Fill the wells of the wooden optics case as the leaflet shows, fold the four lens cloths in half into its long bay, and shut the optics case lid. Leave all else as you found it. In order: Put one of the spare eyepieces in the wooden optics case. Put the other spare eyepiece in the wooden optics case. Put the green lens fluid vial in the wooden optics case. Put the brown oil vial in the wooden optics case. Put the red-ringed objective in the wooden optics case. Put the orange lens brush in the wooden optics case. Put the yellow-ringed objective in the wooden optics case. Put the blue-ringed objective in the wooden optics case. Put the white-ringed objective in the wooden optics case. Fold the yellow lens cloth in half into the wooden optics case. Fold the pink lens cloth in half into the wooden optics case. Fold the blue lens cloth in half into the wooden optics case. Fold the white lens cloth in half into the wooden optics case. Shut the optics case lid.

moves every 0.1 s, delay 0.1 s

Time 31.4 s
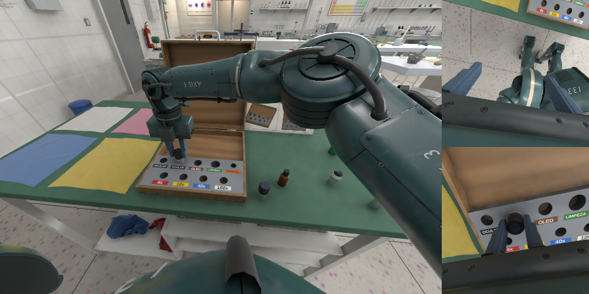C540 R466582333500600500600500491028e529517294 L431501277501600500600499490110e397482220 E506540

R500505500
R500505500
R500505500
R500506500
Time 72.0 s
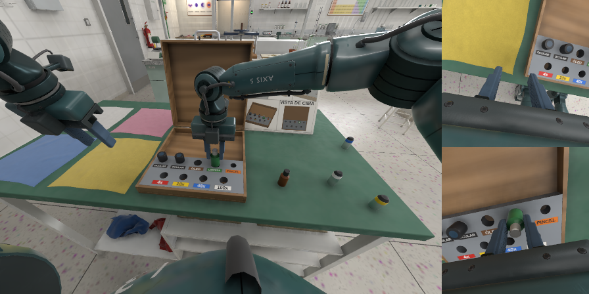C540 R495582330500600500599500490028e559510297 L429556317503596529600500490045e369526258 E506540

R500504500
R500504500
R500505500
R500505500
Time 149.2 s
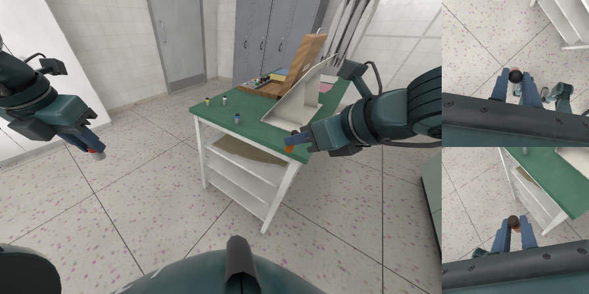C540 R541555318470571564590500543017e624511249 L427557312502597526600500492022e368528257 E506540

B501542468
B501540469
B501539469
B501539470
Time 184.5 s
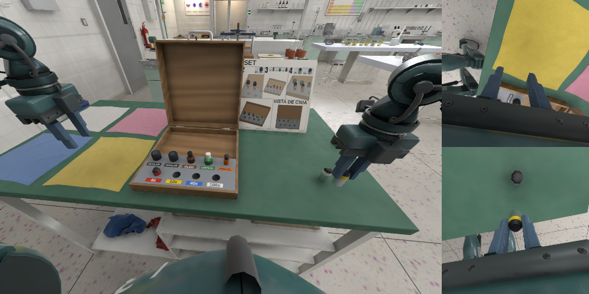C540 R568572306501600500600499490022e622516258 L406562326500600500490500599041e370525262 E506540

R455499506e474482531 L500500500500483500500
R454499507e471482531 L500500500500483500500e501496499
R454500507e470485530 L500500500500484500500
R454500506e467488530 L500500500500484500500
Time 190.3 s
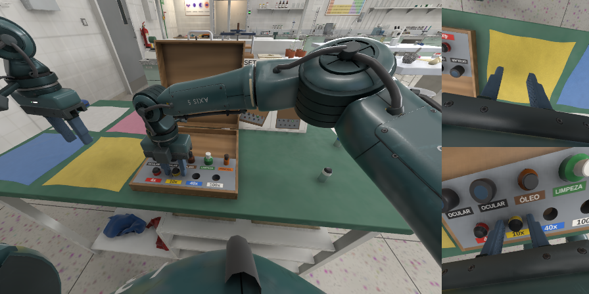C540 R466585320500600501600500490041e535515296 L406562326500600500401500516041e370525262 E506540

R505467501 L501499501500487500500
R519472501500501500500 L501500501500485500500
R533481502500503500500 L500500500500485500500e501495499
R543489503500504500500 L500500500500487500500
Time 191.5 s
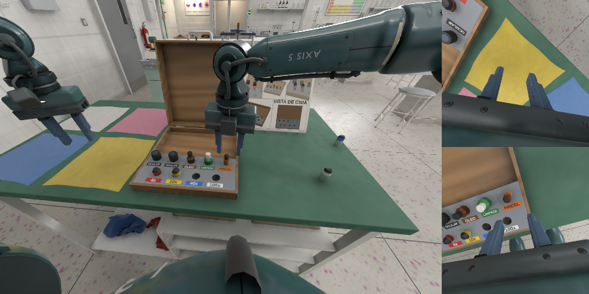C540 R509569325499600501598501478041e578504291 L406562326501600500408501460041e370524261 E506540

R546499513500505500500 L500500500500484500500
R546499513499505500500 L500500500500485500500
R546499514499505499500 L500500500500485500500e500503502
R545499515500505499500 L500500500500485500500
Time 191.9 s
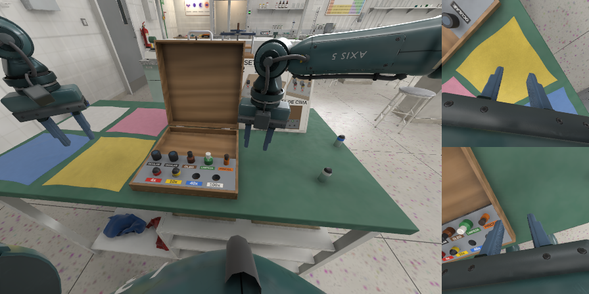C540 R528569330499600500596501471041e591507286 L406562326501600500419501441041e370524262 E506540

R545499516500505500500 L500501500500485500500
R544500516500505500500e520504489 L500500500500485500500
R544500517500505500500 L500500500500485500500
R544499517500505499500 L500500500500486500500
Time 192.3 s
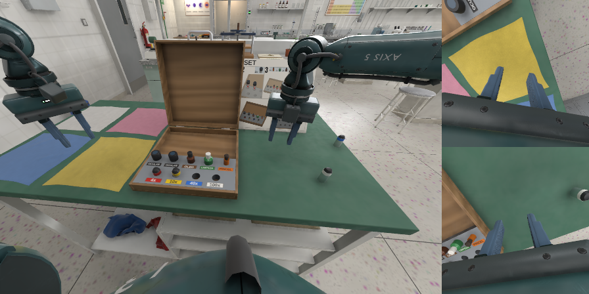C540 R547569336499600500594501465041e600510282 L406562326501600500435501424041e370525262 E506540

R545500517500505499500 L500500500500486500500
R545499517501505500500 L500500500500486500500
R544500517500505500500 L500500500500487500500
R544500516500505500500e507505496 L500500500500488500500
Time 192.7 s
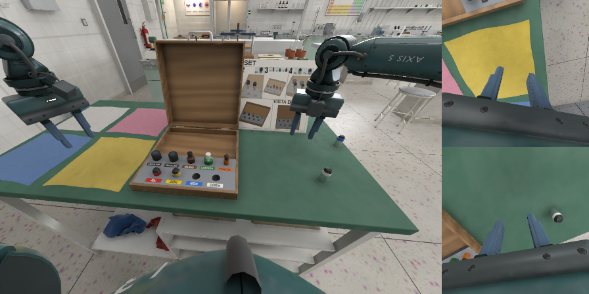C540 R564568342499600500591501459041e604512279 L406562326501600500449501414041e370525262 E506540

R544501516500505499500e505504497 L500500500500488500500
R544501516501504499500e504505499 L500500500500489500500
R544503517500504499500 L500500500500489500500
R544505517500504500500 L500500500500490500500
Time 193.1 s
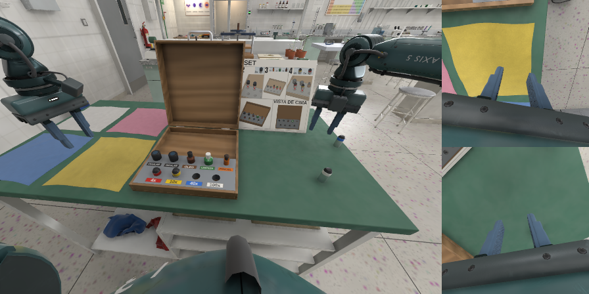C540 R584569350500600500588500452041e607516279 L406562326501600500467501406041e370525262 E506540

R543507517500504500500 L500500500500490500500
R543508517500504500500 L500500500500490500500
R542508517500503499500 L500500500500491500500
R538508516501503499500 L500500500500492500500
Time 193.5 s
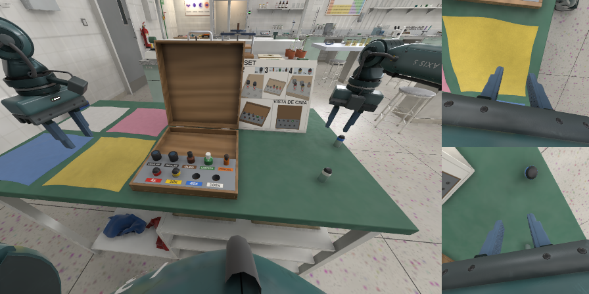C540 R603572357499600500585501447041e604521283 L406562326501600501481501402041e370525262 E506540

R531507513501503499500 L500500500500493500500
R523505510 L500500500500495500500
R515504507500501500500 L500500500500497500500
R508502504
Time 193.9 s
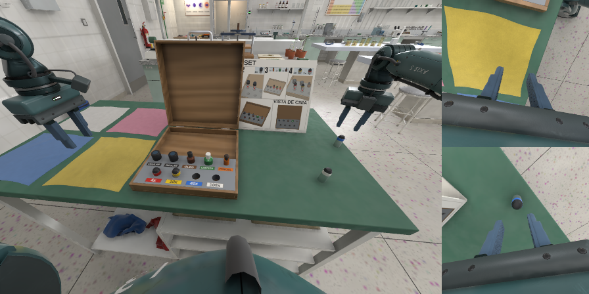C540 R615574362500600500583501444041e599526289 L406562326501600501490501401041e370525262 E506540

hold
hold
hold
R501506501500500499500
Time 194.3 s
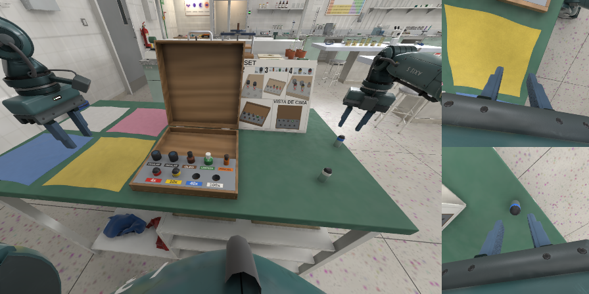C540 R616575362499600501583501444041e598526290 L406562326501600501490501400041e370525262 E506540

R501512501
R501519501
R500521501500501500500
R500522501
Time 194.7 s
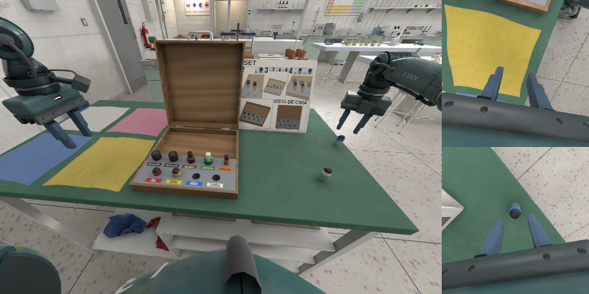C540 R616580363500600500583500444041e599529290 L406562326501600501490501400041e370525262 E506540

R500522501
R501518500
R500513500
R500506500
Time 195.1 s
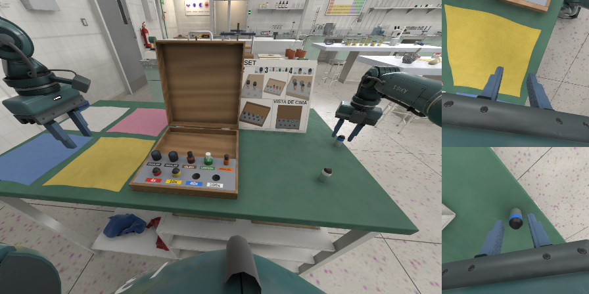C540 R616589363500600500582500443041e600533290 L406562326501600501490501400041e370525262 E506540

hold
hold
R500500500500500500495
hold
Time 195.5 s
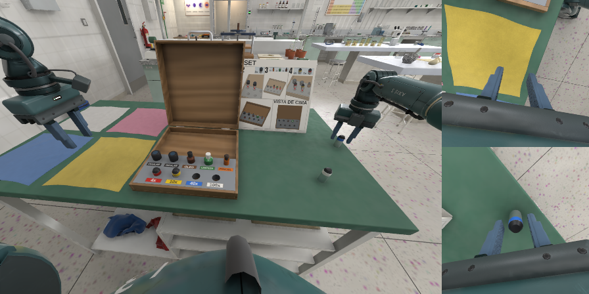C540 R616590363500600500582500443038e600533290 L406562326501600501490501400041e370525262 E506540

R500500500500500500495
R500500500500500500495
R500500500500500500495
R500500500500500500495
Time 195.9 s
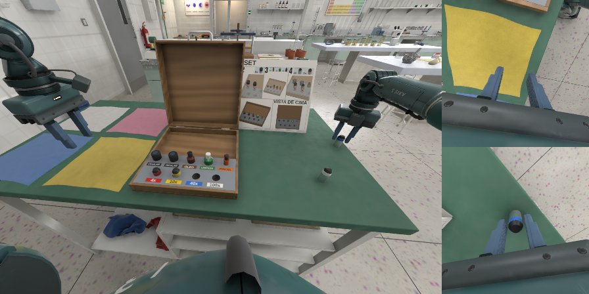C540 R616590363500600500582500443028e600533290 L406562326501600501490501400041e370525262 E506540

R500500500500500500495
R500500500500500500495
R500500500500500500495
hold
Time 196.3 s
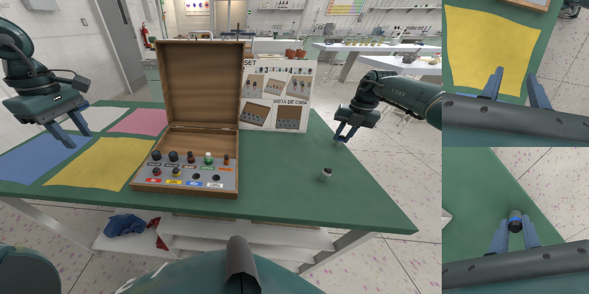C540 R616590363500600500582500443022e600533290 L406562326501600501490501400041e370525262 E506540

hold
R500500500500500500495
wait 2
R500490500
R499480499499499500500
R493469497
R485467492499498500500
R475471486500497500500e517474479
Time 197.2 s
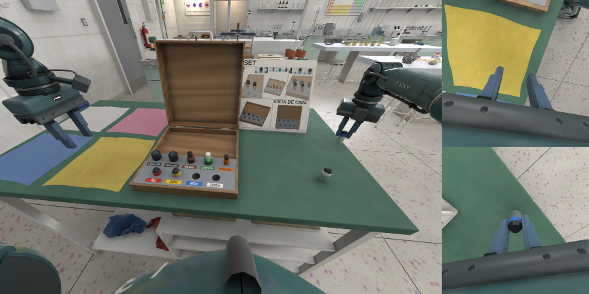C540 R614581362500600500583499444022e601527288 L406562326501600501490501400041e370525262 E506540

R466481481500496500500e519476477 L500500500
R461489478500496500500e518482478
R459493478500496501500e514487482
R459496478499496501500e509490486
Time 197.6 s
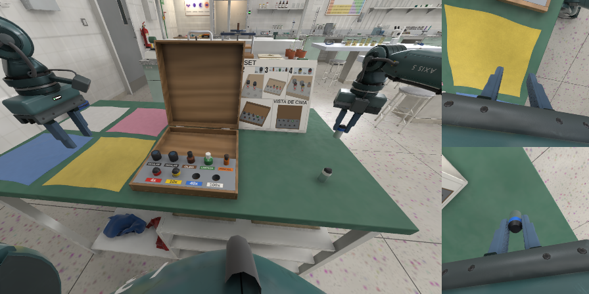C540 R602573356501600500586499448022e607520281 L406562326501600501490501400041e370525262 E506540

R458498478499495501500
R459499478500495500500
R459499477500495500500
R459499476499495501500
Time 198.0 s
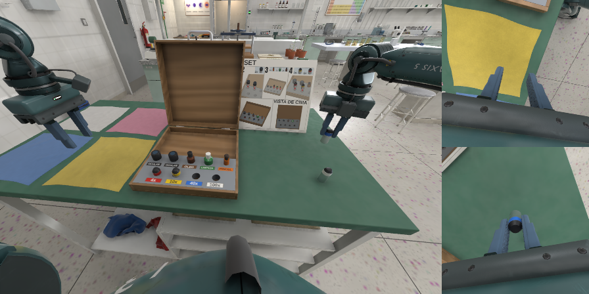C540 R583572345501600500589499455022e610516275 L406562326501600501490501400041e370525262 E506540

R460498477499494501500
R460499477500494501500e496491499
R459499477500495500500
R459499478500495500500
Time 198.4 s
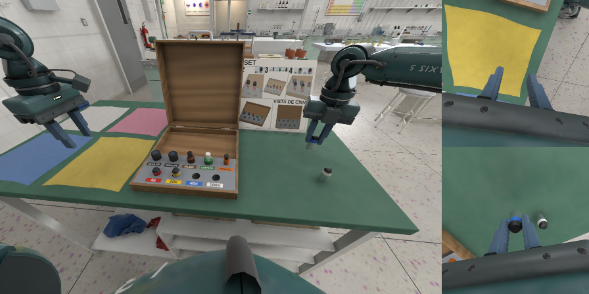C540 R566572335500600500593500462022e609512275 L406562326501600501490501400041e370525262 E506540

R458499479500494500500
R458500479500494501500
R458499480499494501500e484491510
R457500482499495501500e480490512
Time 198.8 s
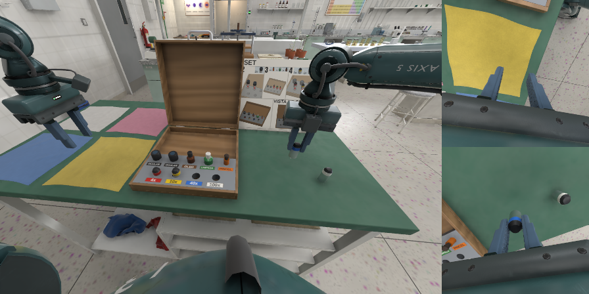C540 R549572327501600500595499470022e604509278 L406562326501600501490501400041e370525262 E506540

R456499484500495500500e477490513
R456500485500495500500e475493514
R456500487500495500500e472493515
R455500490500495501500e469495516
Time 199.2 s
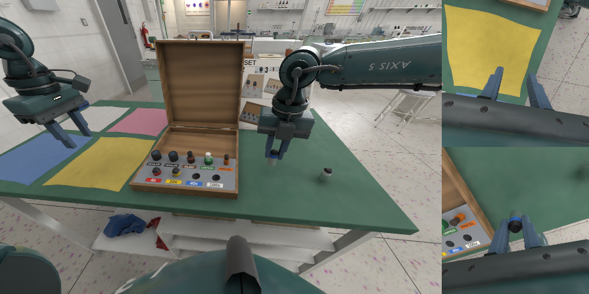C540 R530571320501600500597499477022e593506284 L406562326501600501490501400041e370525262 E506540

R453500493500495501500e465495516
R453500496500495500500e462497516
R454501499500496500500e460499515
R454502500500496501500e460501513
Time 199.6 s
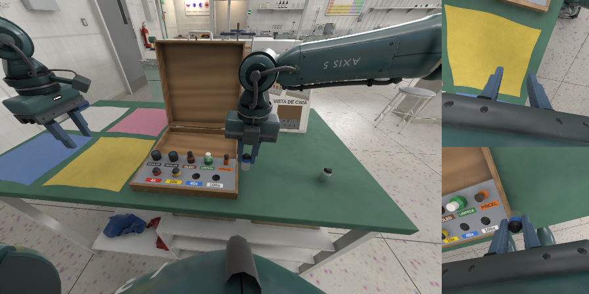C540 R511572317501600500599499484022e577505291 L406562326501600501490501400041e370525262 E506540

R454503500500496501500
R454504500500497500500
R455506501500497500500
R462510502
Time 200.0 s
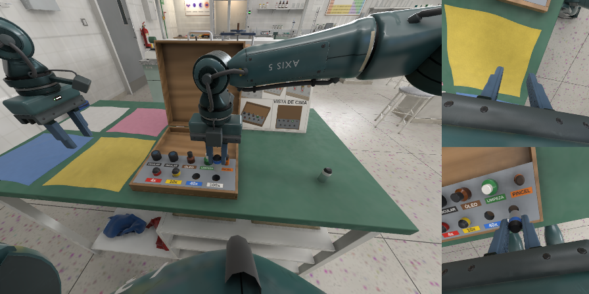C540 R492573318501600499599499489022e559507295 L406562326501600501490501400041e370525262 E506540

R471513502
R482514501
R491512500
R497507500
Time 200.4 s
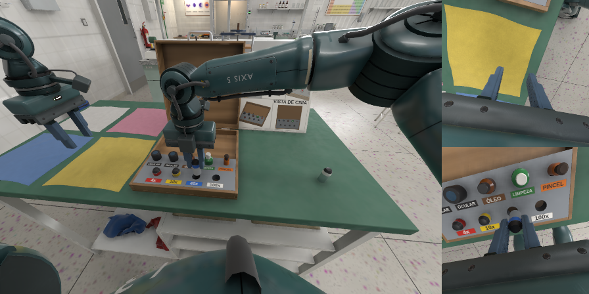C540 R481579318501600499600499490022e551511297 L406562326501600501490501400041e370525262 E506540

hold
hold
hold
R500500501
R500501502
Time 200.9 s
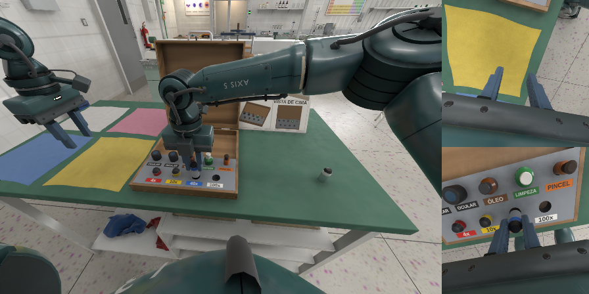C540 R480580318500600499600499490022e551511297 L406562326501600501490501400041e370525262 E506540

R500503502
R500503501
R500503500
R500503499
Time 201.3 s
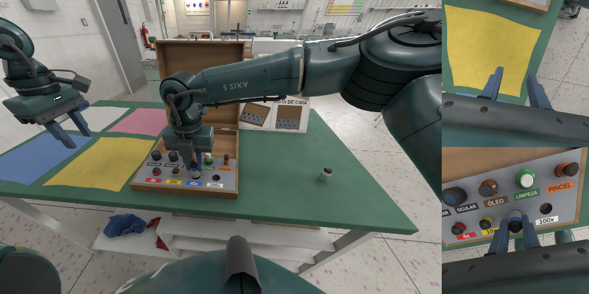C540 R480581319501600499600499490022e550512298 L406562326501600501490501400041e370525262 E506540

R500504499
R500503500
R500503500e499498499
R500504500
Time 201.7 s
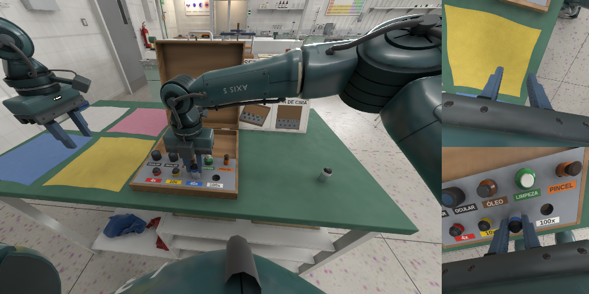C540 R480582319501600499600499490022e550512298 L406562326501600501490501400041e370525262 E506540

R500504500
R500505500
R500505500
R500506500
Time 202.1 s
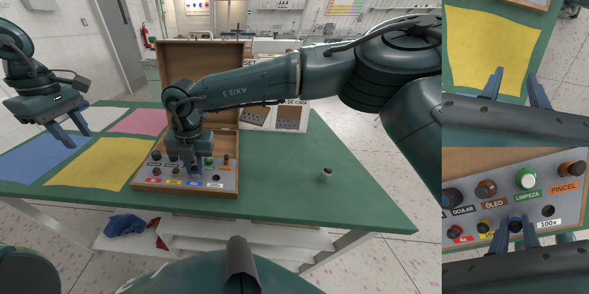C540 R480585319501600499600499490022e550513298 L406562326501600501490501400041e370525262 E506540

R500506500
R500506500
R500505500
R500504500
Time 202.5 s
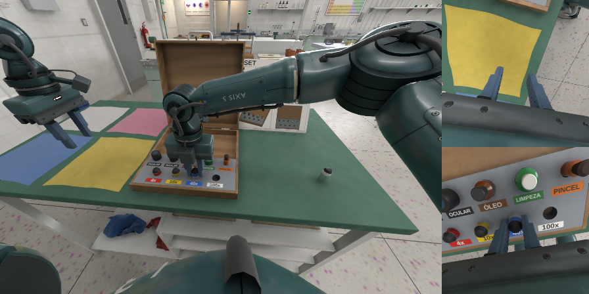C540 R480587319501600499600499490022e550514298 L406562326501600501490501400041e370525262 E506540

hold
hold
R500502500500500500516
hold
hold
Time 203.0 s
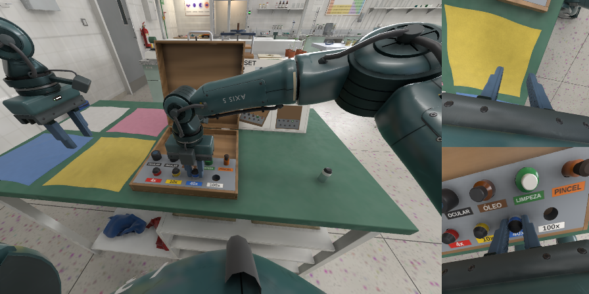C540 R480588319500600499600499490029e550514298 L406562326501600501490501400041e370525262 E506540

hold
hold
hold
R500490501
R501479501
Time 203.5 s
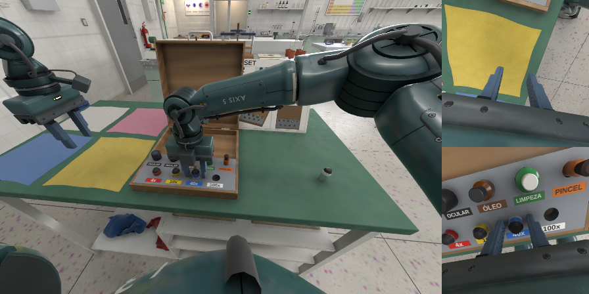C540 R480588319501600499600499490038e550514298 L406562326501600501490501400041e370525262 E506540

R504468500501500501503
R510465499
R524471499
R537483500e535487492
